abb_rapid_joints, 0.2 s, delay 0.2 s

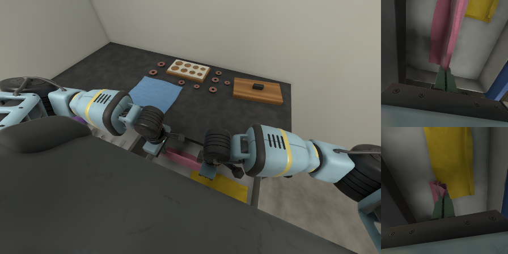R joints 102 11 -99 112 -111 85 12, 341 16 749, -1 0 -100, -100 -1 1, 2. L joints 94 56 -93 134 63 -82 -10, 340 215 750, 0 -1 -100, -100 0 0, 2. Torso joints 370. Base. Head 23 57. Camera 192 27 1258, 50 21 -84, 39 -92 0
T_ROB_R: MoveAbsJ [101.5,11.1,-99.1,111.8,-110.6,85.5,12.2], vmax, fine, tool0;
T_ROB_R: g_MoveTo 2.1;
T_ROB_L: MoveAbsJ [94.5,56.1,-93.0,133.9,63.3,-82.1,-10.1], vmax, fine, tool0;
T_ROB_L: g_MoveTo 2.0;
Set_torso [369.8];
Set_base [0.0,0.0,0.0];
Set_head [22.9,57.2];

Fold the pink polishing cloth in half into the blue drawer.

T_ROB_R: MoveAbsJ [98.7,10.2,-101.8,114.1,-114.6,85.0,16.4], vmax, fine, tool0;
T_ROB_R: g_MoveTo 0.7;
T_ROB_L: MoveAbsJ [90.4,56.8,-95.4,136.7,57.1,-81.2,-7.0], vmax, fine, tool0;
T_ROB_L: g_MoveTo 1.2;
Set_base [0.1,0.0,0.0];
